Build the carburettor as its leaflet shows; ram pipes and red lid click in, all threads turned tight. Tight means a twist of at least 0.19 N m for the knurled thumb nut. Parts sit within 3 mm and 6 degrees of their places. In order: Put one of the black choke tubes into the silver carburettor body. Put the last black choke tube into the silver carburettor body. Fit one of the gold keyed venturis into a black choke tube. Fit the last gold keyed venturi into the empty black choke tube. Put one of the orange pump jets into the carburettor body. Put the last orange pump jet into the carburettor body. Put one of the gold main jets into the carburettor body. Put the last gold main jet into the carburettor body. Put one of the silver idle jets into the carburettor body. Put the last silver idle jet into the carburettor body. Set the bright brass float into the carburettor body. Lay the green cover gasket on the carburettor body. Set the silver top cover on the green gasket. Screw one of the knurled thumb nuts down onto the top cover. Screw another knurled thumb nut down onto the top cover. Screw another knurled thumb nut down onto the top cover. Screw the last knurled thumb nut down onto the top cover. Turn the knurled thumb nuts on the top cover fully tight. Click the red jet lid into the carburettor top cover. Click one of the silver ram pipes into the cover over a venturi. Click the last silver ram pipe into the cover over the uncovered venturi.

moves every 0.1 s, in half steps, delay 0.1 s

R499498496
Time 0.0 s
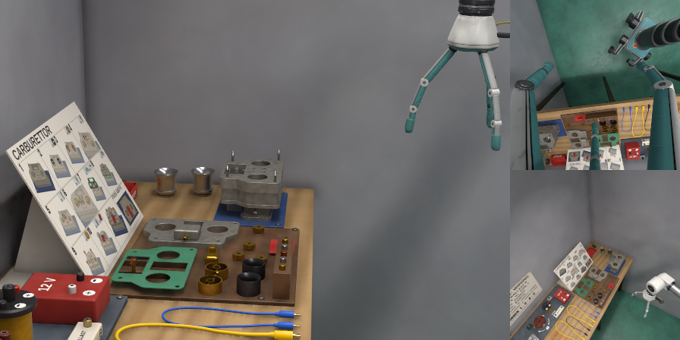C516 R593584612500600500432500427175t500404700i583548700m417548700e676508578

R501492496e503496499
R501480496e502478490
R502462494502500501500e500456483
R502444494e497440480
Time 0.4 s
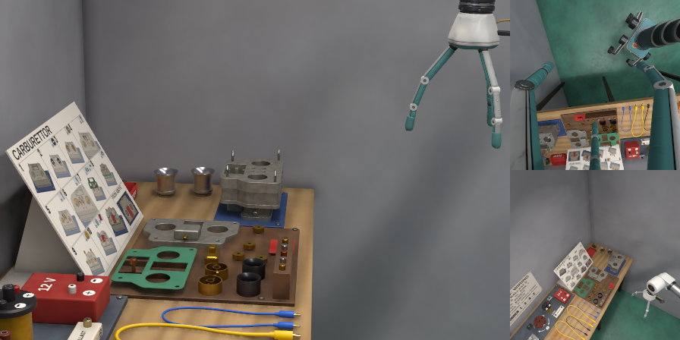C516 R594581612500600500432500427175t500404700i583548700m417548700e676504576

R500432494e495432479
R499434496e494434483
R499444497e494438487
R499448497e496442492
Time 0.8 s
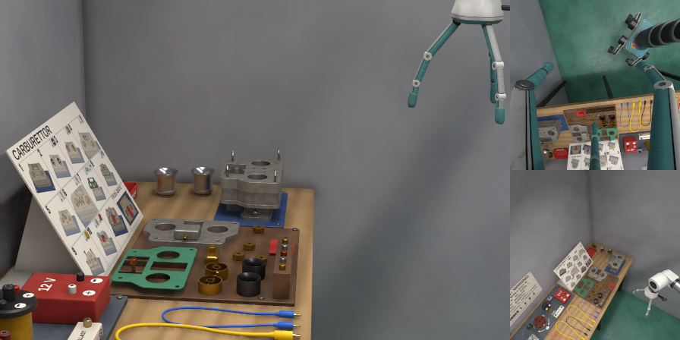C516 R594570611500600500432500427175t500404700i583548700m417548700e674492572

R501448498e496442492
R499448497e496442494
R499448497e496442494
R499450497e493442495
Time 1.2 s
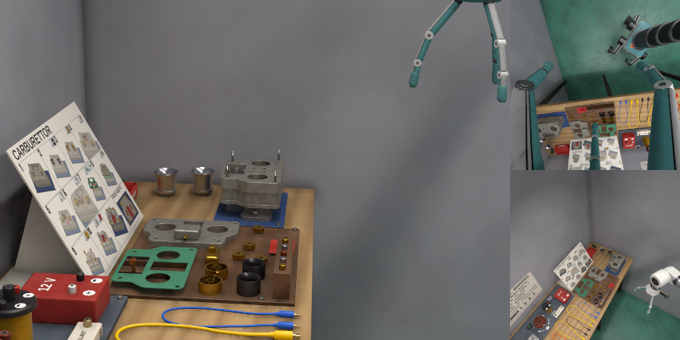C516 R594561612500600500432500427175t500404700i583548700m417548700e673481570

R498458499e495444496
R499474497500500500500e494458498
Re496478501
hold
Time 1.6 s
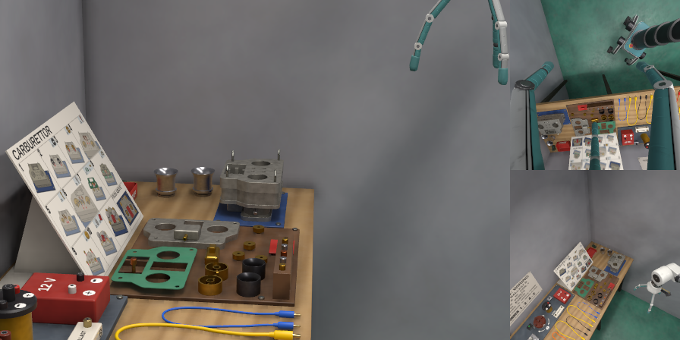C516 R593556612500600500432500427175t500404700i583548700m417548700e671472569

R501496498
hold
hold
hold
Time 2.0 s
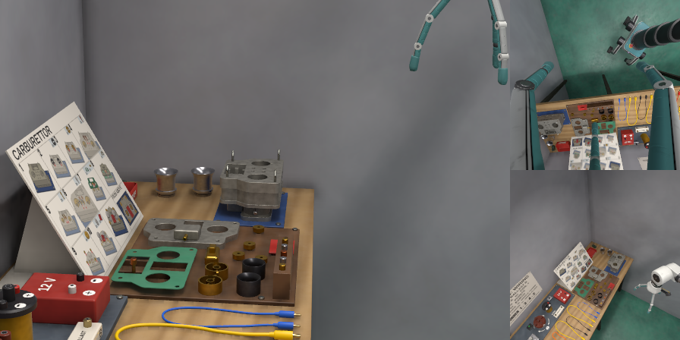C516 R593556612500600500432500427175t500404700i583548700m417548700e672472569

B500499502
B500495508
B501489516
B501483525
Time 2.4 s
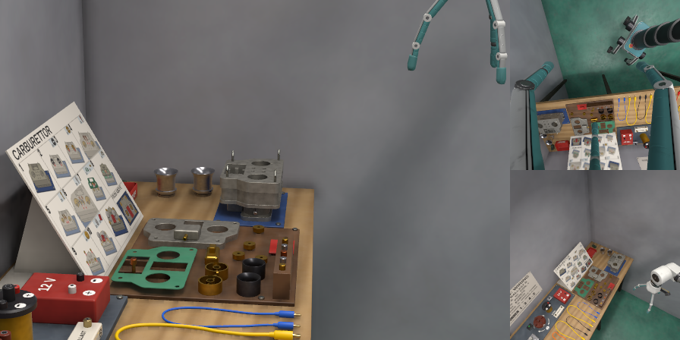C516 R591555612500600500434500425175t500404700i583548700m417548700e671472572

B501477534
B501472541
B502467548
B503464555
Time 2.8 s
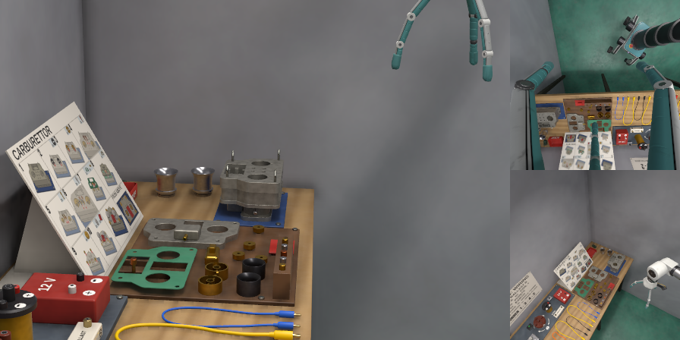C516 R584556619500600500443500418175t500404700i583548700m417548700e668473587

B504460562
B504456567
B505452572
B505450577
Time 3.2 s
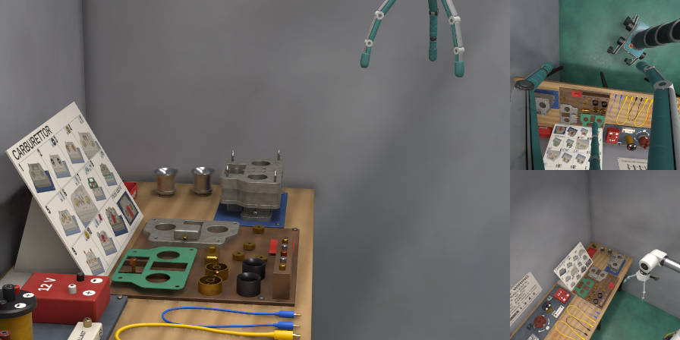C516 R569556626500600500460500409175t500404700i583548700m417548700e657472611

B506448580
B506446582
B506444584
B506444586
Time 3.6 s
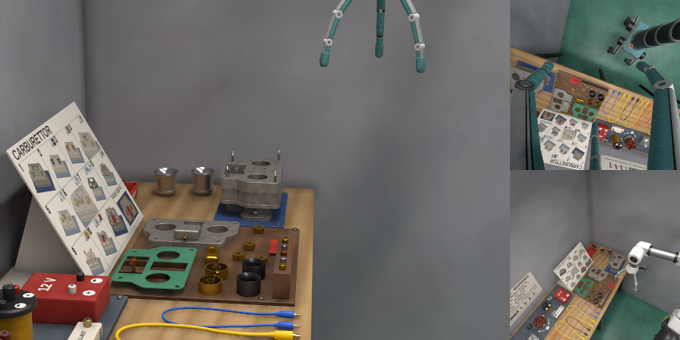C516 R549556631500600500483500402175t500404700i583548700m417548700e638472637

B506444586
B506445584
B506446583
B506447580
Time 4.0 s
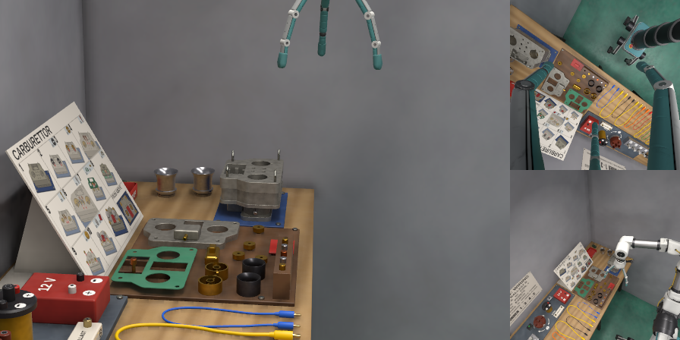C516 R528556630500600500508500400175t500404700i583548700m417548700e613472658

B505449577
B505452573
B504455568
B504459562
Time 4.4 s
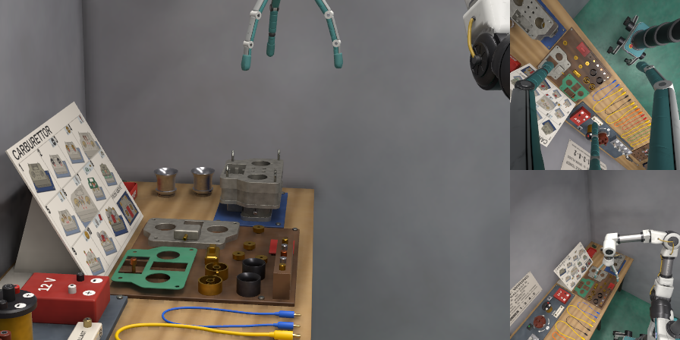C516 R510556626500600500529500404175t500404700i583548700m417548700e587472671

B503463556
B503468550
B502472543
B501477535
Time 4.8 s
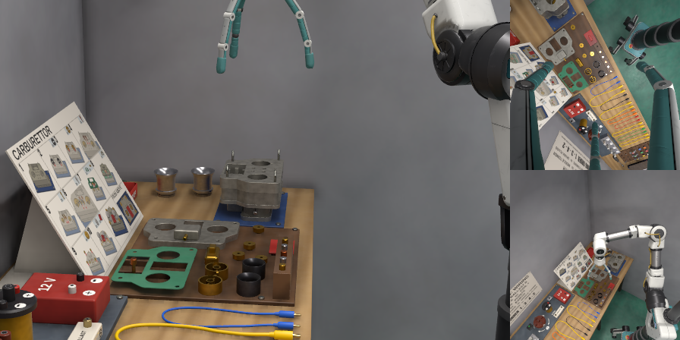C516 R498556620500600500543500410175t500404700i583548700m417548700e567472676

B500482527
B500488518
B501494509
hold
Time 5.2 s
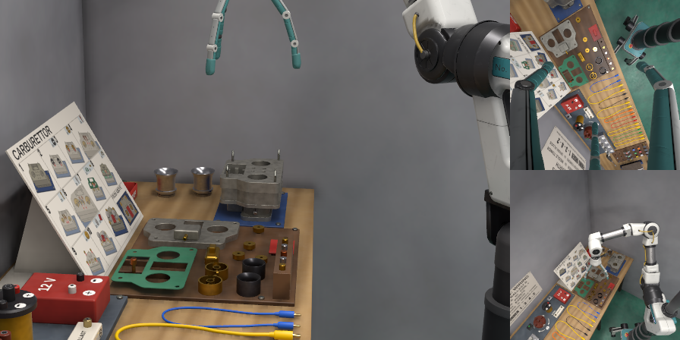C516 R494556618500600500548500412175t500404700i583548700m417548700e560472678

hold
hold
hold
hold
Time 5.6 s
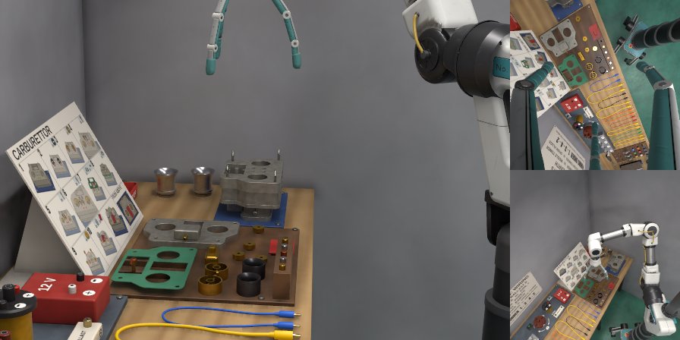C516 R494555617500600500548500412175t500404700i583548700m417548700e560472678

hold
R504518501500494500500t500505500i495497500m505497500e481520523
R508540501500486500500t500511500i491495500m509495500e464540540
R510574502500474500500t500512500i490494500m510494500e439568563
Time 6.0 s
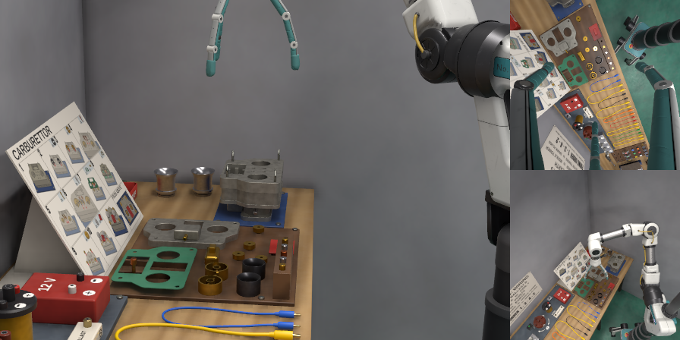C516 R495558617500600500551500414167t500410700i578545700m422545700e557474681

R512598502500466500500t500511500i491495500m509495500e424590572
R514616503500462500500t500511500i490495500m510495500e428590563
R514624503500460500500t500511500i491495500m509495500e440578546
R516626502499458502500t500511500i491494500m509494500
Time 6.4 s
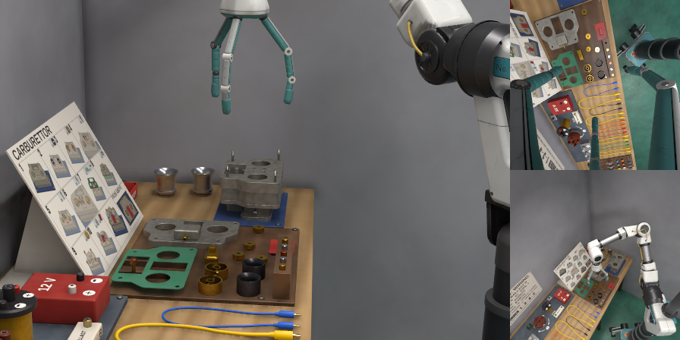C516 R496578618500600500568500427137t500425700i565538700m435538700e545488691

R517626500499456502500t500511500i491494500m509494500
R519626501500456500500t500511500i490494500m510494500
R516626502500456500500t500511500i490495500m510495500
R516626504500458500500t500511500i490495500m510495500
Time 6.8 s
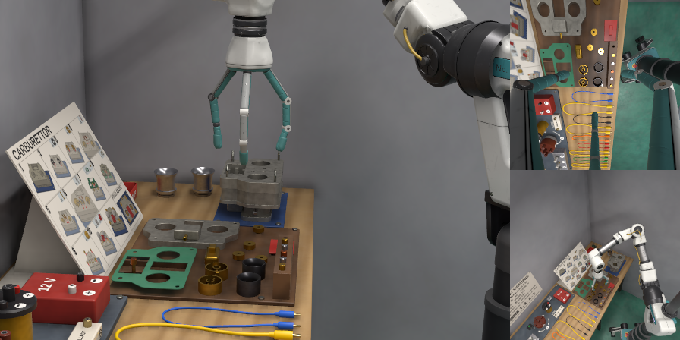C516 R498601619500600500585500448109t500440700i553530700m447530700e537497692

R516626504499458502500t500511500i490494500m510494500
R516628504499458502500t500511500i490494500m510494500
R516626502500458500500t500512500i490494500m510494500
R515622501500462500500t500512500i490494500m510494500
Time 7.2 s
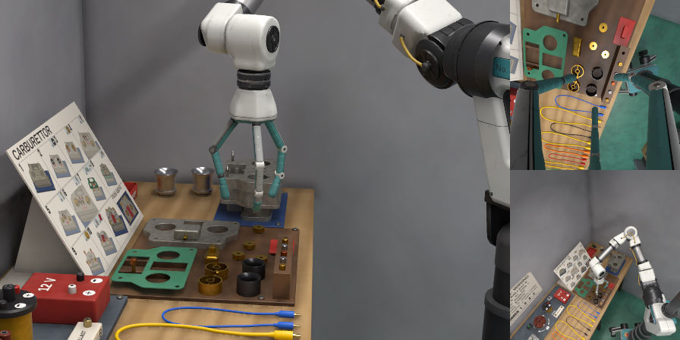C516 R501624620500600500596500472080t500455700i541523700m459523700e528505690

R513614500500468500500t500512500i490494500m510494500
R508594501499478502500t500506499i493496499m507496499
R506570500499488502500t500521495i474485493m526485493
R504540499t500501500i497499500m503499500
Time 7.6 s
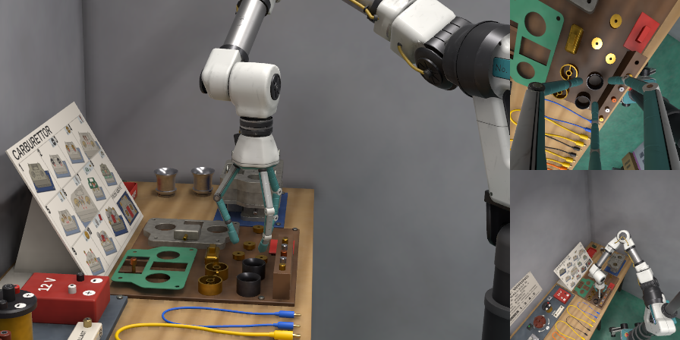C516 R502642620500600500599500487047t500470698i526515698m474515698e520511685

Rt500511498i486492497m514492497
Rt500490502i511506503m489506503
hold
hold
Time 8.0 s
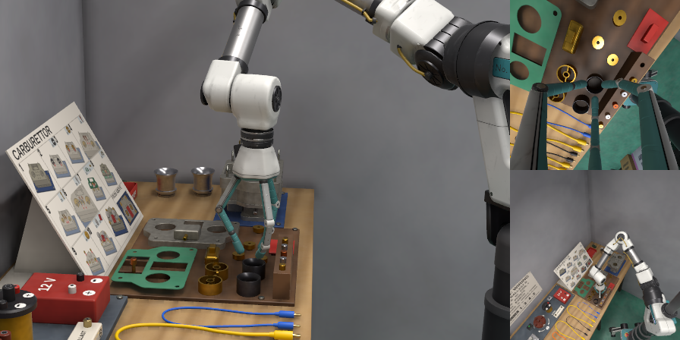C516 R502644620500600500599500488047t500469699i525514699m475514699e519512684

Rt500498501
hold
R503496497
R505494498
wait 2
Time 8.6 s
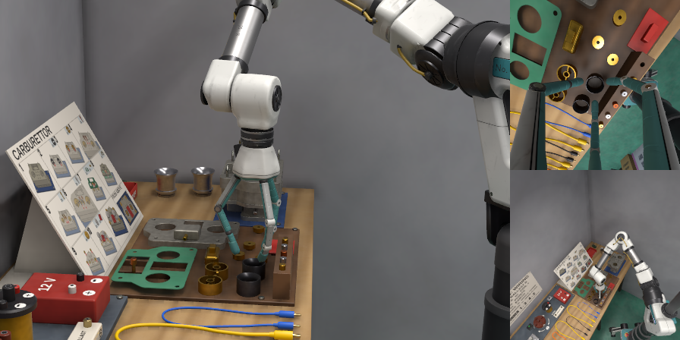C516 R502644620500600500599500487053t500467700i528516699m472516699e519512684

hold
hold
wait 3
R503510499
R503524499
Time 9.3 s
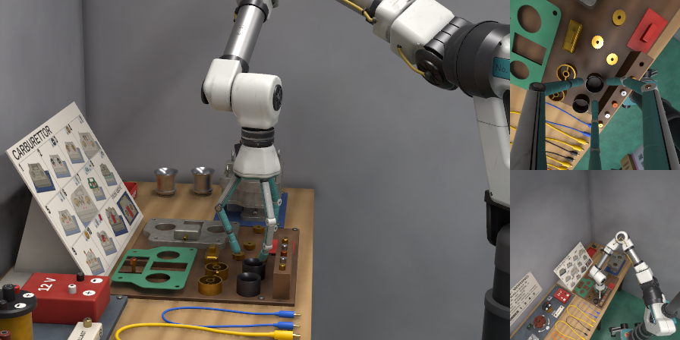C516 R502644620500600500599500487053t500467700i528516699m472516699e519512684

R500532500
R500530500t500503500i498499500m502499500
R502520501t500505500i496498500m504498500
R503510499t500505500
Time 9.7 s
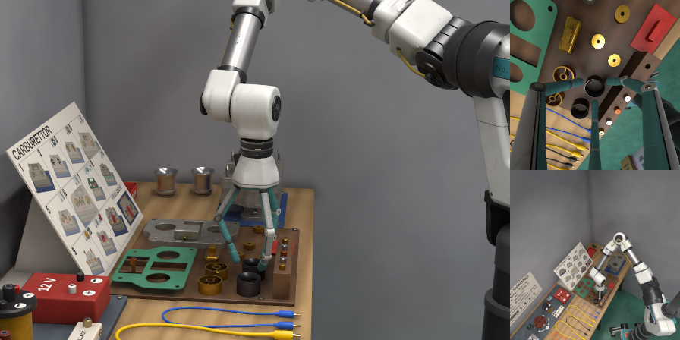C516 R502650620500600500599500487048t500469700i527515699m473515699e516514681

Rt500505500i496498500m504498500
Rt500505500i496498500m504498500
Rt500505500
Rt500503499i497498499m503498499
Rt500509497i489493497m511493497
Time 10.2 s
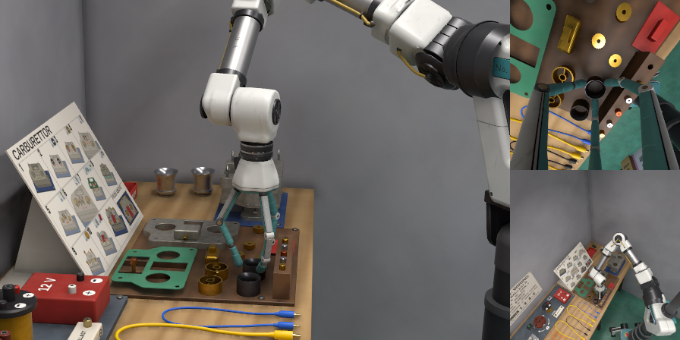C516 R502650620500600500599500487041t500474700i524514700m476514700e516514681

Rt500515495i481488494m519488494
R503492499t500517495i479487493m521487493
R504484501m521488493
R503472514t500515496e525506543
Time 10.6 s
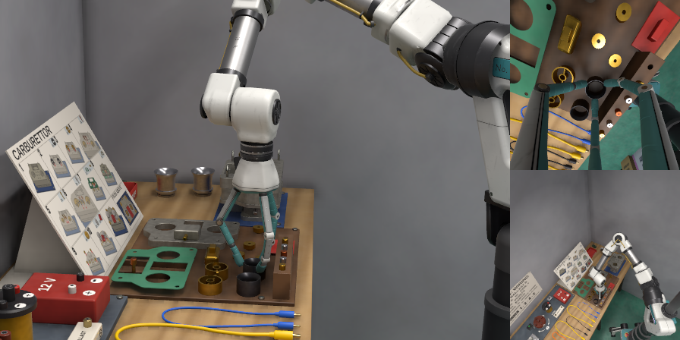C516 R502650620500600500599500487038t500476699i523513699m477513699e516514682

R504464531m521489493e539508563
R505460562i479488493e563516595
R506460587e583512605
R511462604e594486592
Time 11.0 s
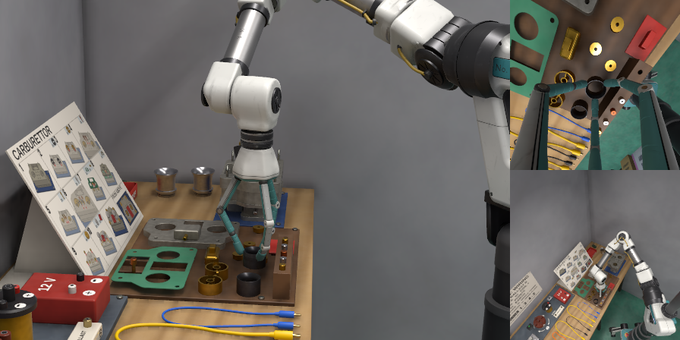C516 R502644627500600500599500487038t500476699i523514699m477513699e526515696

R510462612e600466571
R509460616e602450554
R508460618e605450545
R508458622e606458543
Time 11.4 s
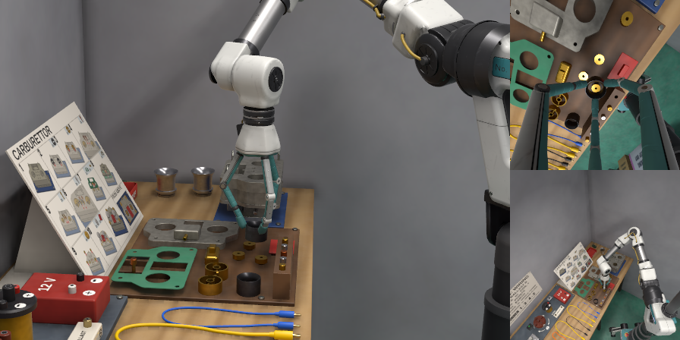C516 R503638647500600499599500488038t500476699i523514699m477513699e544508706

R508458624e605466539
R508458624
R510460625
R508460624
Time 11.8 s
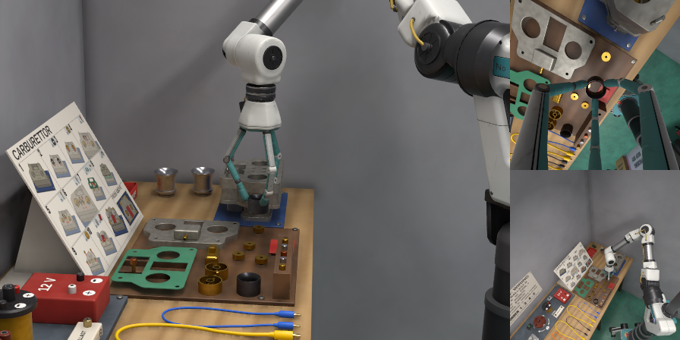C516 R504631669500600499599500487038t500476699i523514699m477513699e562501712

R508462622
R508468624t500514496m522489493
R509476627
R508484629
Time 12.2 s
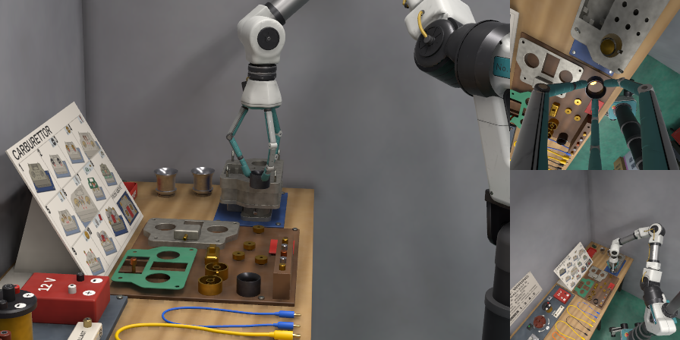C516 R505625691500600499599500487038t500476699i523514699m478513699e576499714

R508490629
R508494629
R509496627
R509496620
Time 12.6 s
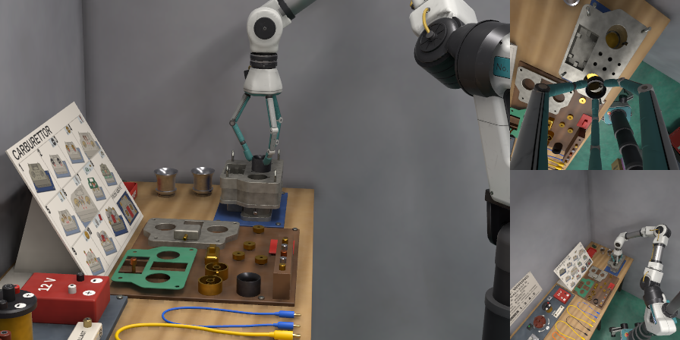C516 R507624714500600499599500487038t500476699i523513699m478514699e584502717

R506498611
R505504585
R504512559
R502510529
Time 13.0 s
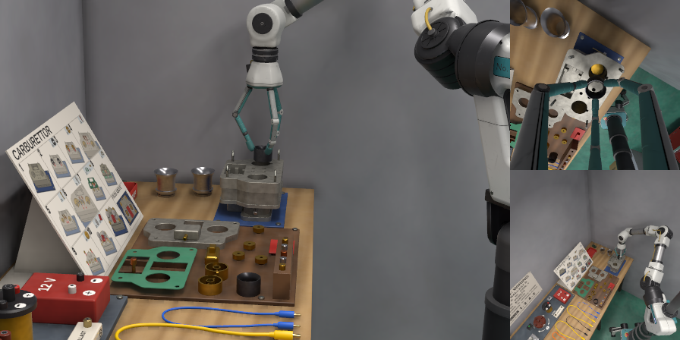C516 R508624733500600499599500487038t500476699i523513699m478514699e585506720

R502504511
Ri478488492
hold
hold
